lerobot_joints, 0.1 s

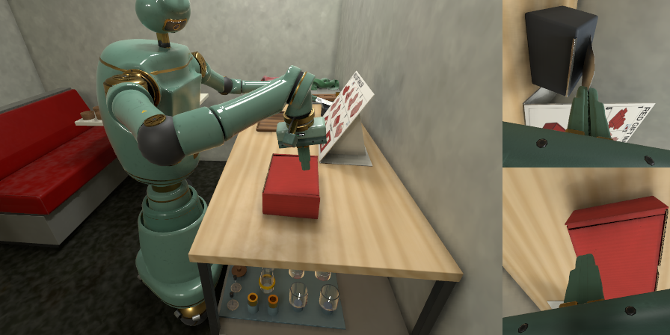R joints 95 53 -73 95 121 -107 -14, 570 -273 962, 17 16 -97, -99 1 -17, 0. L joints 23 62 -6 77 127 -29 -142, 627 540 911, 95 -22 -24, 24 -2 97, 0. Torso joints 246. Base. Camera 542 -886 1300, -16 85 -50, 99 16 -4
{"right_j1.pos": 95.0, "right_j2.pos": 52.6, "right_j3.pos": -73.0, "right_j4.pos": 95.0, "right_j5.pos": 121.5, "right_j6.pos": -107.0, "right_j7.pos": -14.4, "right_grip.pos": 0, "left_j1.pos": 22.6, "left_j2.pos": 61.8, "left_j3.pos": -6.3, "left_j4.pos": 76.5, "left_j5.pos": 127.5, "left_j6.pos": -29.1, "left_j7.pos": -141.6, "left_grip.pos": 0, "t1.pos": 246.1, "forward.pos": 0.0, "left.pos": 0.0, "turn_left.pos": 0.0}

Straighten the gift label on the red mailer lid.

{"right_j1.pos": 95.0, "right_j2.pos": 52.7, "right_j3.pos": -73.0, "right_j4.pos": 95.1, "right_j5.pos": 121.5, "right_j6.pos": -107.0, "right_j7.pos": -14.4, "right_grip.pos": 0, "left_j1.pos": 19.9, "left_j2.pos": 71.6, "left_j3.pos": -9.5, "left_j4.pos": 84.5, "left_j5.pos": 125.3, "left_j6.pos": -24.0, "left_j7.pos": -130.4, "left_grip.pos": 0, "t1.pos": 246.0, "forward.pos": 0.0, "left.pos": 0.0, "turn_left.pos": 0.0}
